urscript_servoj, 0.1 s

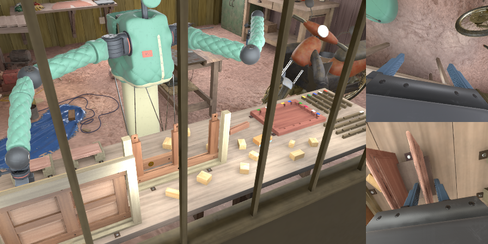R joints 91 71 -109 59 93 -74 -96, 752 -912 63, -2 -12 -99, -100 9 1, 38. L joints 87 15 79 124 86 101 41, 247 766 284, 0 0 -100, 0 100 0, 110. Torso joints 662. Base. Camera 1906 -812 1038, -73 43 -54, 51 86 0
servoj([1.5906, 1.2309, -1.9051, 1.0291, 1.6192, -1.2886, -1.6766]) # right
rq_move(168) # right
servoj([1.5247, 0.2658, 1.3826, 2.1579, 1.4988, 1.7683, 0.7154]) # left
rq_move(0) # left
set_torso([0.662])
set_base([0.000, 0.000, 0.0000])

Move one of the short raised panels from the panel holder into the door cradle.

servoj([1.5881, 1.2286, -1.9041, 1.0232, 1.6219, -1.2888, -1.6807]) # right
rq_move(255) # right
